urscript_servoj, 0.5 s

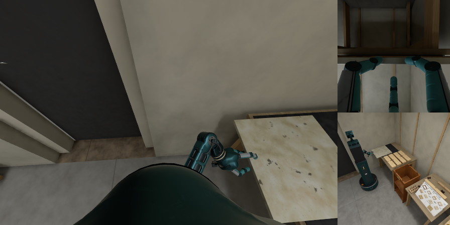R joints 34 3 104 -57 -106 -1, 283 -379 31, 2 -93 -37, 87 -17 46, 61, tips 0 -39 153, 33 19 152, -33 19 153. Torso joints 631. Base. Camera 102 -4 696, 58 -3 -82, -6 -100 0
servoj([0.5946, 0.0559, 1.8081, -0.9950, -1.8540, -0.0185])
rq_move(151)
set_thumb([0.000, -0.039, 0.153])
set_index([0.033, 0.019, 0.152])
set_middle([-0.033, 0.019, 0.153])
set_torso([0.631])
set_base([0.000, 0.000, 0.0000])

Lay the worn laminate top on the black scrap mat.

servoj([0.7241, 0.1562, 1.6844, -0.9642, -1.7469, -0.0713])
set_index([0.033, 0.020, 0.153])
set_middle([-0.033, 0.020, 0.153])
set_base([0.000, 0.000, 0.0011])
